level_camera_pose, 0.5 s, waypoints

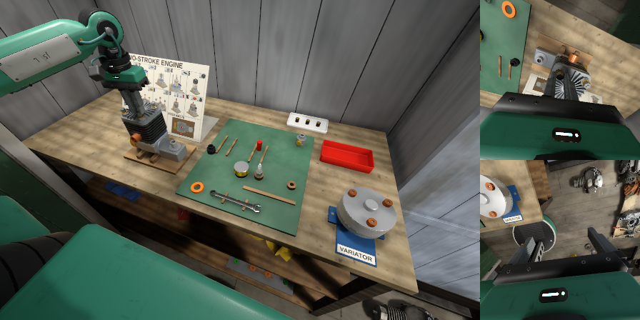R 520 294 82, 0 100 0, 93 0 -37, 110. L -313 319 517, 1 100 -1, -98 1 18, 16. Base. Head 22 46. Camera 547, 0 73 69, 100 0 0
R630573271500600500593500463110 L422580379501600499402501518016 B500500500 E500500

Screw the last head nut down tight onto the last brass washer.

L422580380500600500400500500022
